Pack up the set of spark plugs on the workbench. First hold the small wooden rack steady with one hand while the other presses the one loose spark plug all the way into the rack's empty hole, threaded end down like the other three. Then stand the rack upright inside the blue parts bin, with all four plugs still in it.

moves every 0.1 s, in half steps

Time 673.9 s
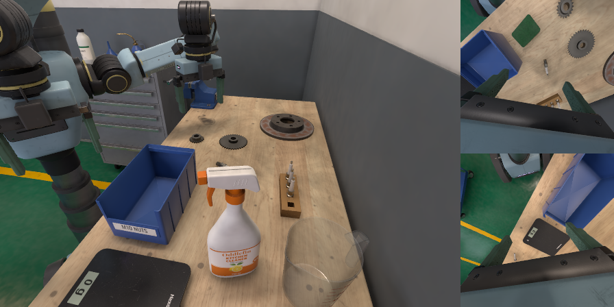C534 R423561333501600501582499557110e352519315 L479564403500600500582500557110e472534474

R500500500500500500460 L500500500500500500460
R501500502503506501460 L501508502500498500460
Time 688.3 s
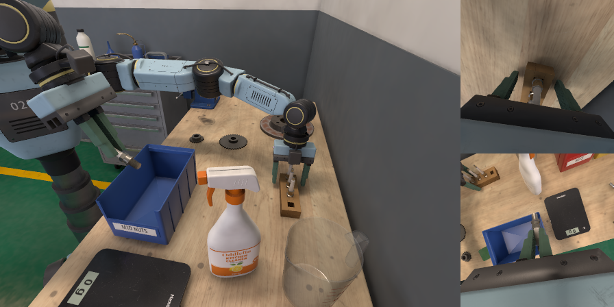C534 R449558336541590488473500404009e352501332 L543617380498599483599500486074e482552430

hold
L500500500500500500460
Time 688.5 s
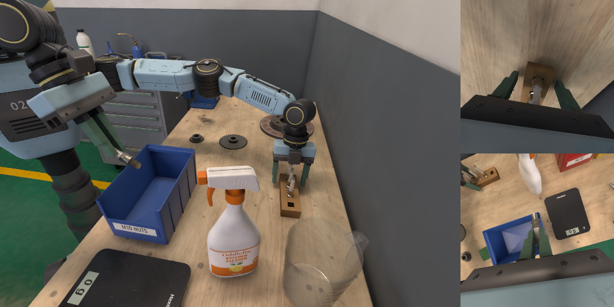C534 R449558336541590488473500404009e352501332 L543617380498599483599500486072e482552430

L500500500500500500460
L500500500500500500460
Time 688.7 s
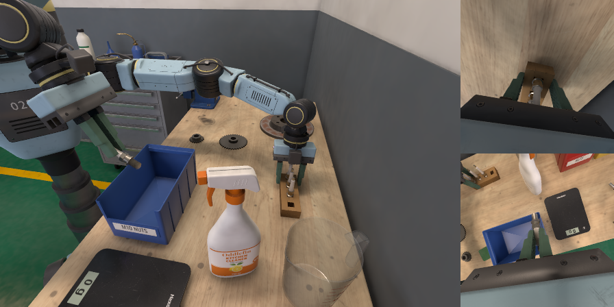C534 R449558336541590488473500404009e352501332 L543617380498599483599500486050e482552430

L498500501500500500460
L500500500500500500490
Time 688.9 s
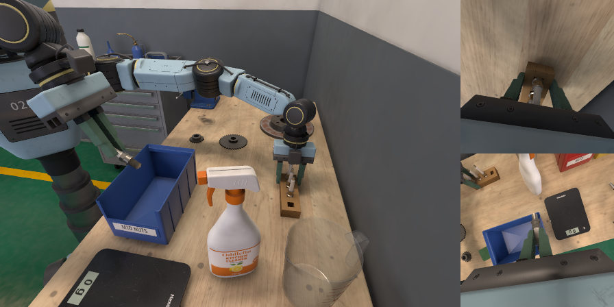C534 R449558336541590488473500404009e352501332 L543617381498599483599500486049e482552431

L500500500500500500490
L500500500500500500490
hold
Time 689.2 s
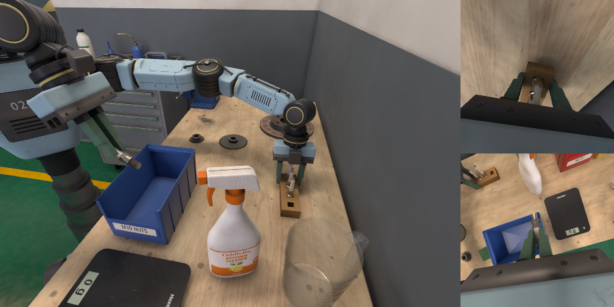C534 R449558336541590488473500404009e352501332 L543617380498599483599500486049e482552430

hold
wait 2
L500482500
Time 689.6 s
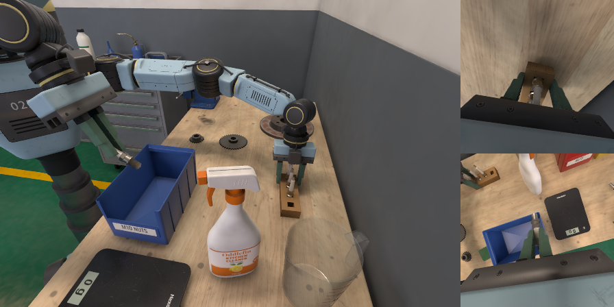C534 R449558336541590488473500404009e352501332 L543616381498599483599500486049e482552430

L497462499
L482442497499502498500
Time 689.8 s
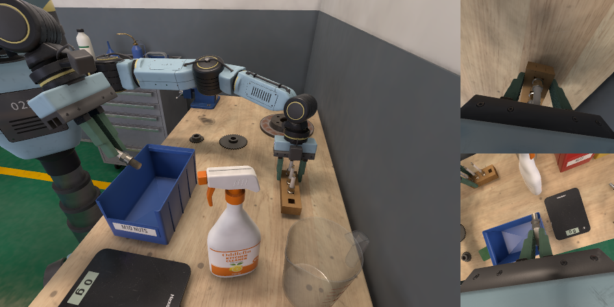C534 R449558336541590488473500404009e352501332 L543612381498599484599500486049e482551431

R497498502 L463434496497506499500
R489498502503508505500 L441430498498510501500
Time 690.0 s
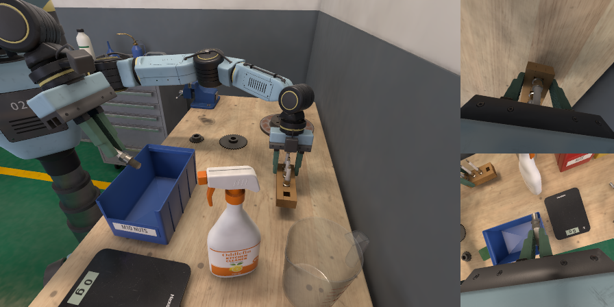C534 R448558336541591488472500404009e352501332 L538605380498599483599499483049e482547437

R480498502504520511500 L424432496498512501500e497462567
R470498504507532519500 L415436494498512501500e494468561
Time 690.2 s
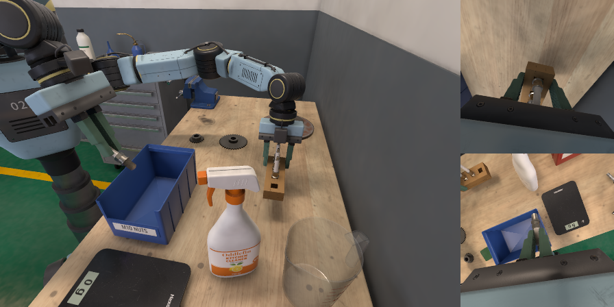C534 R446558336535593487464500407009e353500334 L530597380497599483598499479049e482543445

R460496507510540524500 L411440494499514503500e490476554
R456494507514546524500 L409442495499514503500
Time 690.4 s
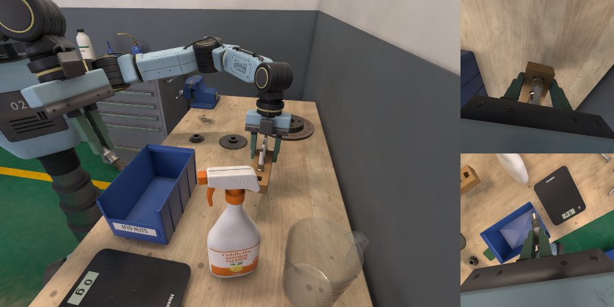C534 R441557337523596487449500414009e354500336 L520591379496599484596499474049e481540450

R456490507517548525500 L408444493498514501500
R458488508519546524500 L405448493498516501500
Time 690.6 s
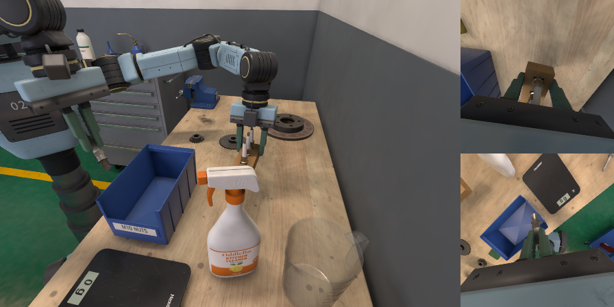C534 R438556338515598489438501422009e355499338 L513587379496599483595499470049e480539455

R463486508520546523500 L405454493501516502500
R467486510524546521500e509506504 L403458492501516502500
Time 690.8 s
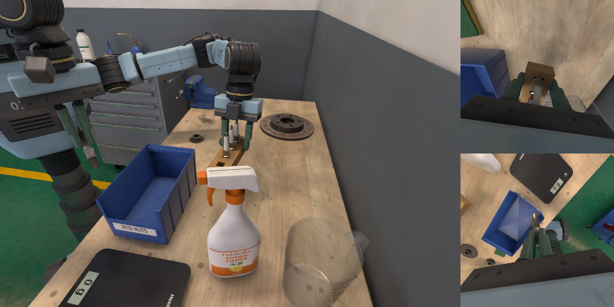C534 R433554339503600496423500437009e356500339 L500581378495599484593499463049e479538457

R469486514526546517500 L400460491498516501500
R472484516528546516500 L398464492498516501500
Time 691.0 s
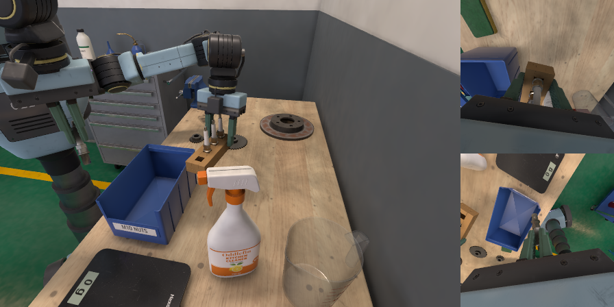C534 R429553340497600506413501451009e356501339 L489577377494599484591499458049e479537459

R477484516530546515500 L396470493499516503500
R483484519530546512500 L395478491499518503500e496480493
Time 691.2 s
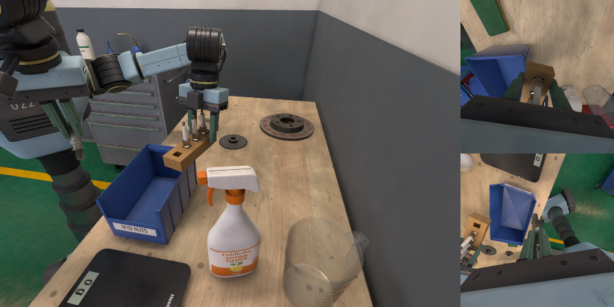C534 R427551342494598518406500466009e357502337 L478574376493599485588499453049e478537459

R490484522531544510500 L397484490499518503500
R494486529534544506500 L393490491501518502500
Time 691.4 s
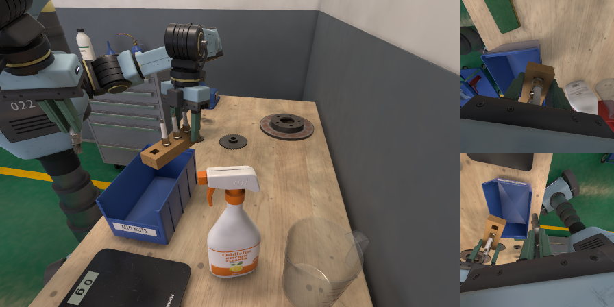C534 R426550344494596528402500478009e356503334 L470573376492599485586499448049e478534458

R499488531534544503500 L394496490500518500500
R504492530535542500500 L404502491498516501500
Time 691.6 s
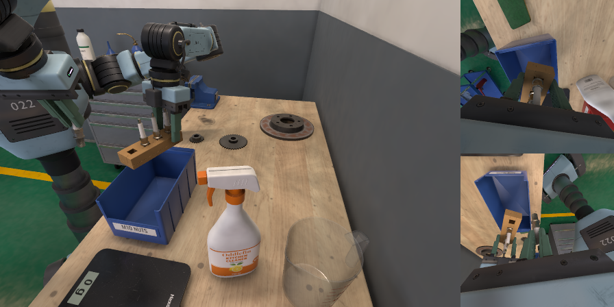C534 R426549347498592540400500494009e353503331 L459573375491599486582499443049e478532456

R509498532534538499500 L417506493499514503500
R510514529524528498500 L439506494499510503500
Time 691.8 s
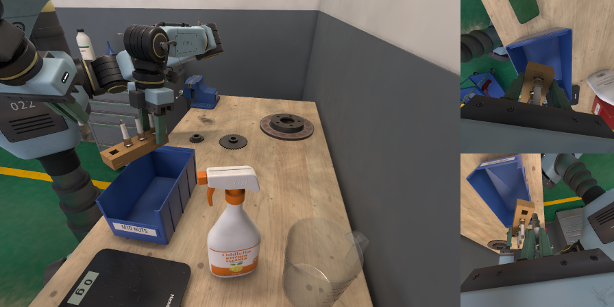C534 R427549351506584553401500512009e350503327 L448574374490599487578499438049e478531453

R508528521515518498500 L460504495499506503500e498486485
R504534514 L482500497499504503500
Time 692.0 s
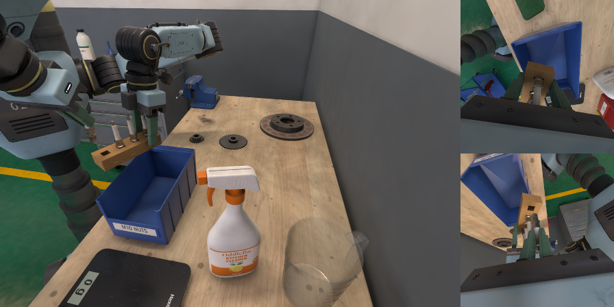C534 R428552353509582556401500517009e348504325 L445575373489599487577500436049e478529451

R502532508502502499500
R502522503
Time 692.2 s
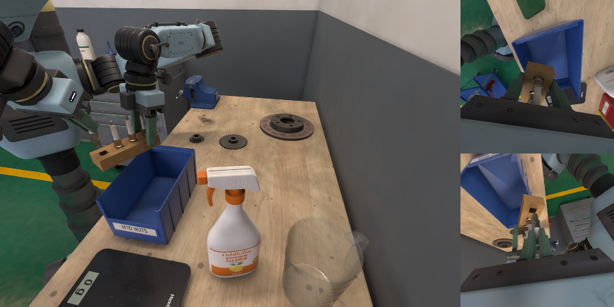C534 R428555354510582557401500517009e348504324 L445575373489599487577500436049e478529451

hold
hold
R498498501500500500500
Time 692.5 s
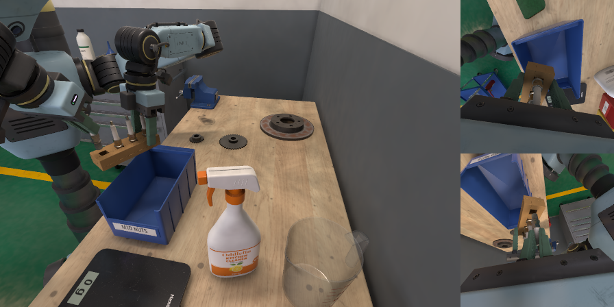C534 R428556354510582557401500517009e349505324 L445575373489599487577500436049e478529451

hold
R501504502
R504508502
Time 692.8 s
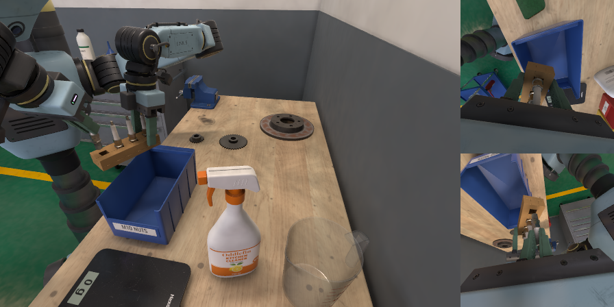C534 R428556354510582557401500517009e348505324 L445575373489599487577500436049e478529451

R504510502
R503510501
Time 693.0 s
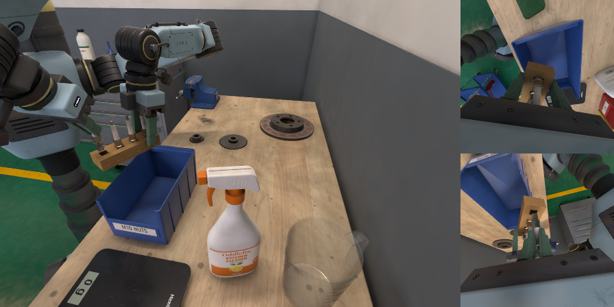C534 R429557354510582557401500517009e349505324 L445575373489599487577500436049e478529451

R500512500e502498503
R500512500
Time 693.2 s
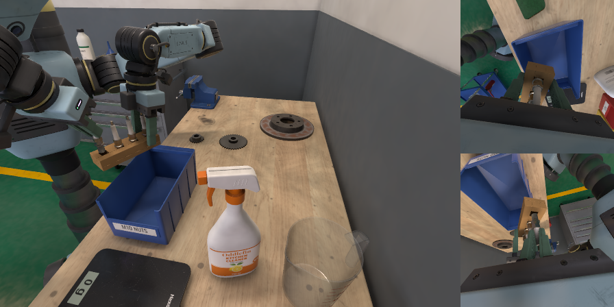C534 R429558354510582557401500517009e349505324 L445575373489599487577500436049e478529451

R500510500
R500512500
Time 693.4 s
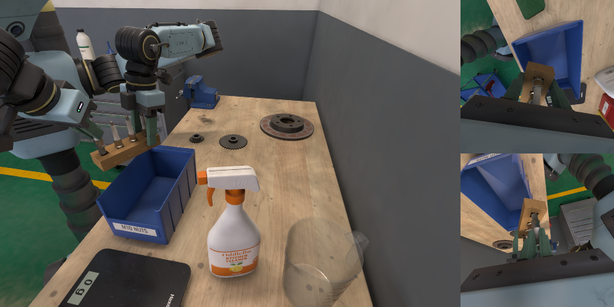C534 R429559355510582557401500517009e349505324 L445575373489599487577500436050e478529451

R500512500
R500512500
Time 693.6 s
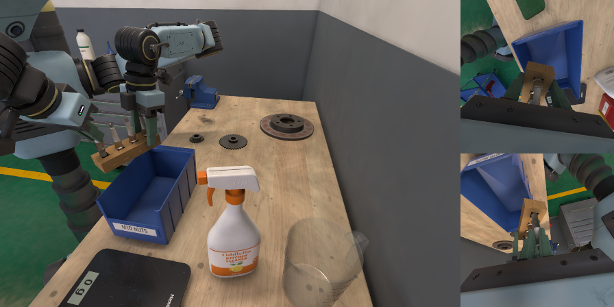C534 R429560354510582557401500517009e350506324 L445575373489599487577500436050e478529451

R500512500
R500512500
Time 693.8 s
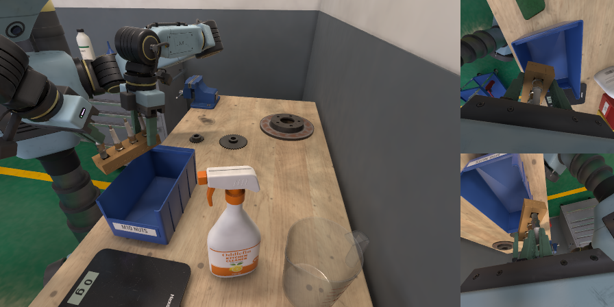C534 R429562354510582557401500517009e350506323 L445575373489599487577500436050e478529451

R500512500
R500508500
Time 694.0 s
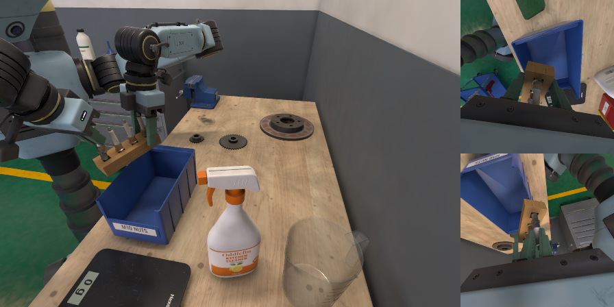C534 R429563354510582557401500517009e350507323 L445575373489599487577500436050e478529451

hold
hold
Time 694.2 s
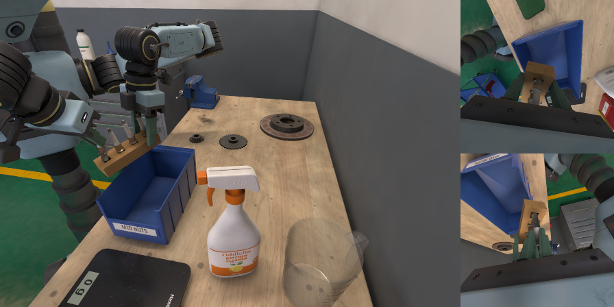C534 R429564354510582557401500517009e350507323 L445575373489599487577500436049e478529451

R500496500 L500500500497500502500
R500494500 L500502500495500503500
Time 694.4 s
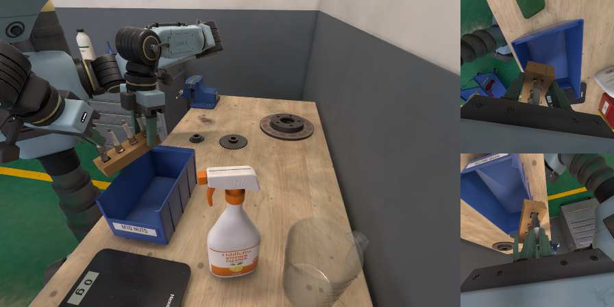C534 R429563354510582557401500517009e350507323 L445575373489598486577500436049e478529451

R501492502 L498504501494500506500
R501494502 L498506501492500507500
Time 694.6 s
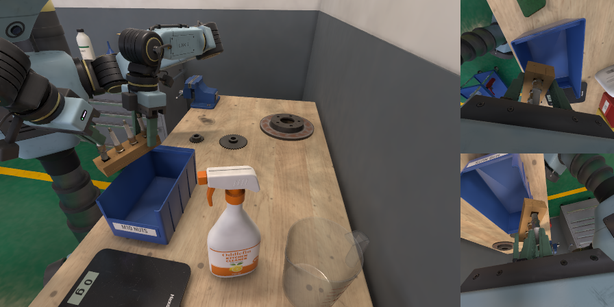C534 R429563355510582557401500517009e350507323 L444576373487598484577500436049e478530452

R501496502 L500510500489500509500
R502498503 L500512500489500509500
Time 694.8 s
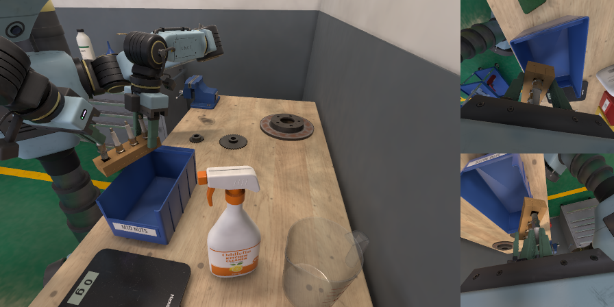C534 R429562355510582557401500517009e350507323 L445577373483597480577500436049e478532455

L500510500491500508500
L499506498492500507500
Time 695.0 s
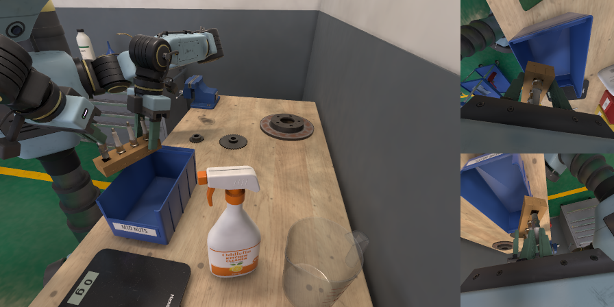C534 R430562355510582557401500517009e350507324 L445578373481595477577500436049e478534457

hold
hold
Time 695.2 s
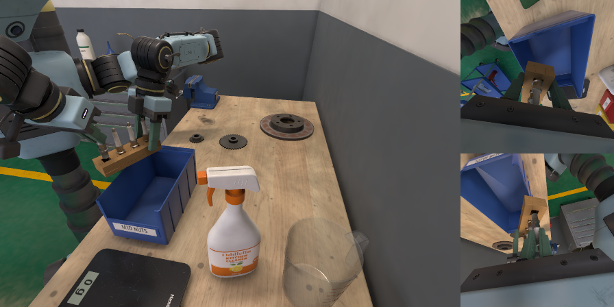C534 R430562355510582557401500517009e350507324 L445578373480595476577500436049e478535458

hold
R498500501
R498502501
R498504501
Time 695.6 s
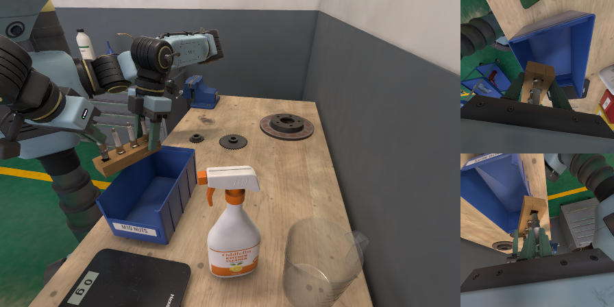C534 R429562355510582557401500517009e350506323 L445578373480595476577500436049e478535458

R500508500
R500510500
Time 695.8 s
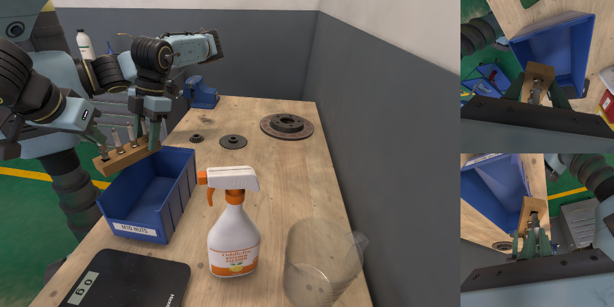C534 R429563355510582557401500517009e350507323 L445578373480595476577500436049e478535458

R500510500
R500508500
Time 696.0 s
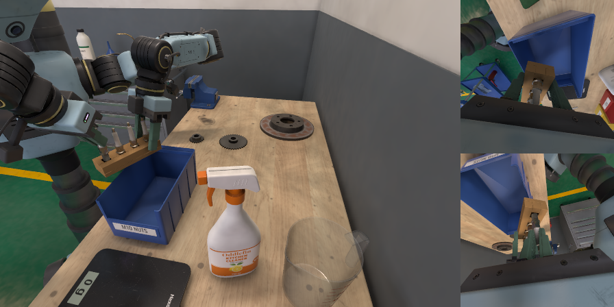C534 R429564355510582557401500517009e350507323 L445578373480595476577500436049e478535458

hold
hold
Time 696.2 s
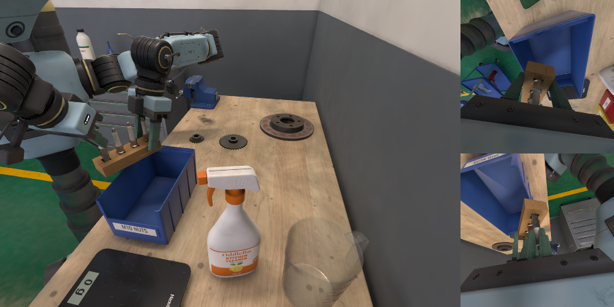C534 R429565355510582557401500517009e350507323 L445578373480595476577500436049e478535458

hold
R500502500
R500506500
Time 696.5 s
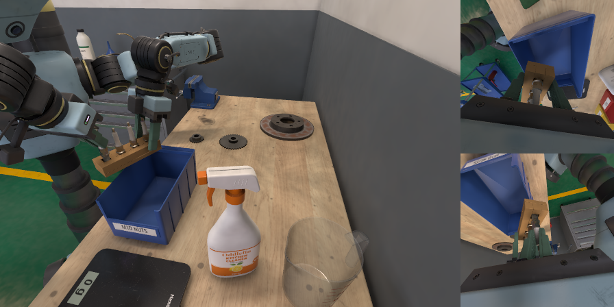C534 R430565355510582557401500517009e350507323 L445578373480595476577500436049e478535458

R498510501
R498512501
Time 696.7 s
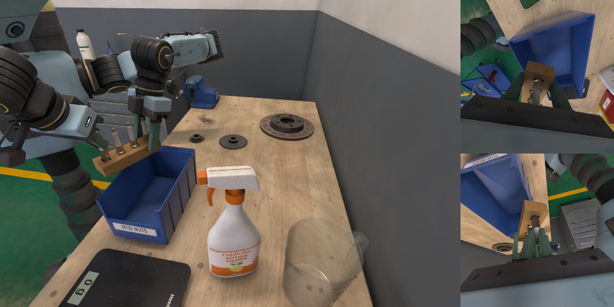C534 R429566355510582557401500517009e351508323 L445578373480595476577500436049e478535458

R499510498
R501508497
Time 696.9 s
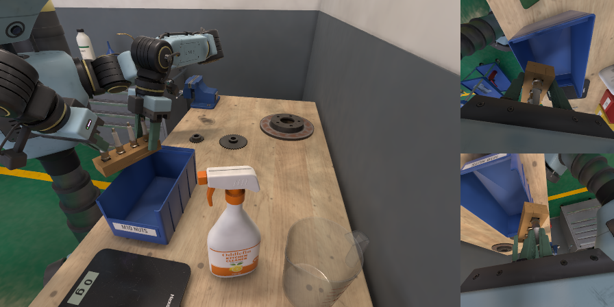C534 R429567355510582557401500517009e351508322 L445578373480595476577500436049e478535458

hold
R500502500
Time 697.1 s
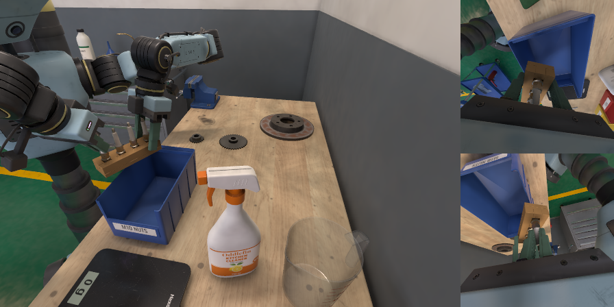C534 R429568355510582557401500517009e351508322 L445578373480595476577500436049e478535458

hold
hold
R500502500500500500515
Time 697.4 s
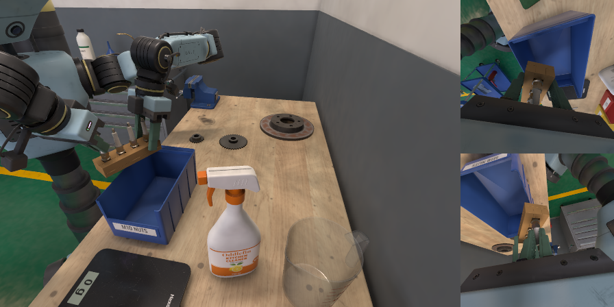C534 R429568355510582557401500517009e351508322 L445578373480595476577500436049e478535458

hold
hold
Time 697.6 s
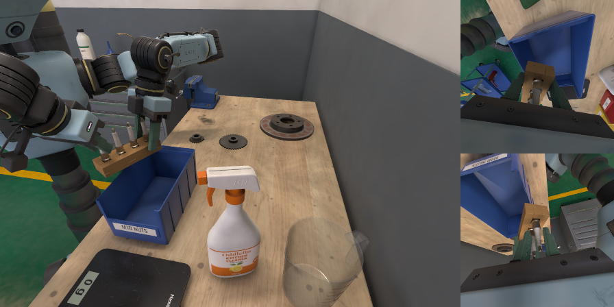C534 R429568355510582557401500517024e351509322 L445578373480595476577500436049e478535458

hold
R500496500
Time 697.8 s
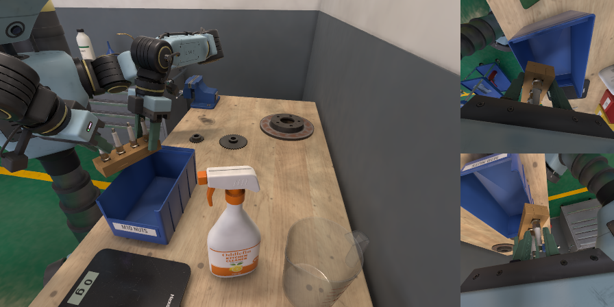C534 R429568355510582557401500517024e351509322 L445578373480595476577500436049e478535458

R498482492
R495464484
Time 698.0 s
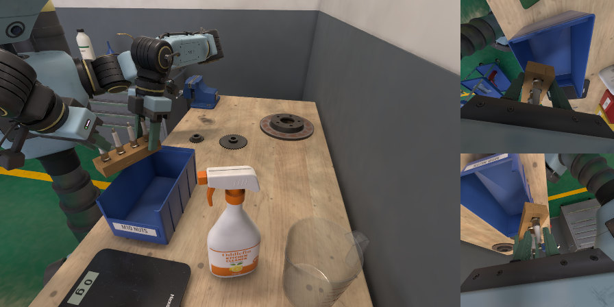C534 R429566354510582557401500517024e350508322 L445578373480595476577500436049e478535458

R494446474
R491436468
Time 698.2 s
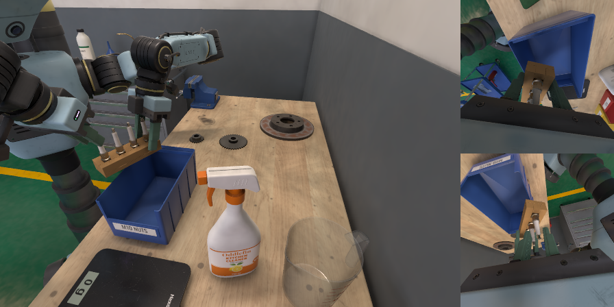C534 R428559351510582557401500517024e349507322 L445578373480595476577500436049e478535458

R486432464
R484436465502502499500 L500496500498498501500
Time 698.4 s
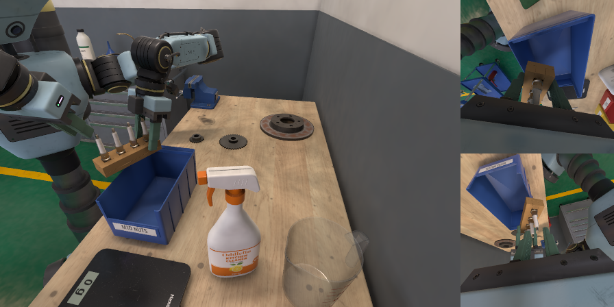C534 R427552347510582557402500517024e347505322 L445578373480595476577500436049e478535458

R486450471 L508482498498490501500
R490468483 L517470493500478500500
